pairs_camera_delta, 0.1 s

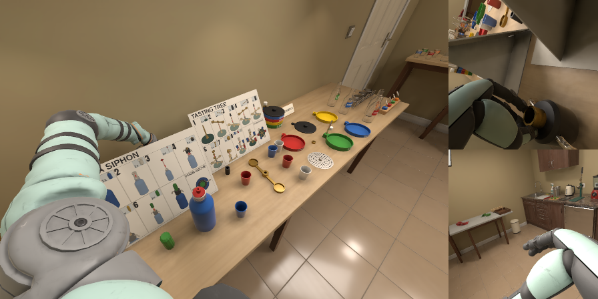R 745 14 -15, 28 -11 95, 95 17 -26, 81, tips 13 -10 103, 18 89 104, 3 90 105. L -286 30 841, -17 53 83, -96 10 -26, 3, tips 12 -30 103, 18 -56 105, 4 -36 102. Base. Head 34 38. Camera 646, -4 -75 -66

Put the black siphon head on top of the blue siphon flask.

R: position x=+0 y=+0 z=+0 rotation rx=+0.1 ry=-0.1 rz=+0.1 thumb thumb_x=+0 thumb_y=+0 thumb_z=+0 | L: position x=+0 y=-10 z=-9 grip=-3 thumb thumb_x=+4 thumb_y=-20 thumb_z=-8 index index_x=-1 index_y=+19 index_z=-7 middle middle_x=+1 middle_y=+3 middle_z=-2 | base forward=+0 left=+0 turn_left=+0.0
